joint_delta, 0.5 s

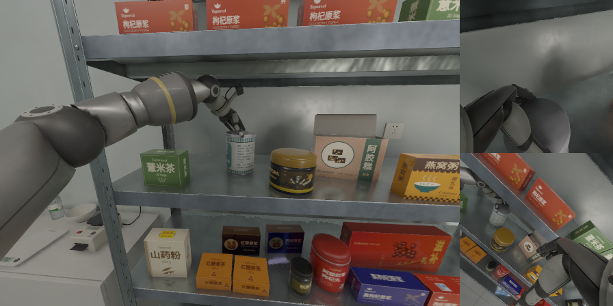R joints -2 141 58 71 124 -105 26, 338 -268 378, 0 0 -100, 100 0 0, 81, tips 13 -10 103, 18 89 104, 3 90 105, -11 90 102, -24 88 86. L joints 116 19 -93 58 98 -55 52, 699 9 146, 12 -51 -85, -99 -1 -13, 81, tips 14 20 97, 17 -88 104, 3 -97 102, -10 -97 98, -25 -88 86. Torso joints 358. Camera 135 8 212, 97 8 -25, 8 -100 0

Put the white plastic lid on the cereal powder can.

L496497504488502498488500t499499500i501500500m500505501r499502501l500501500
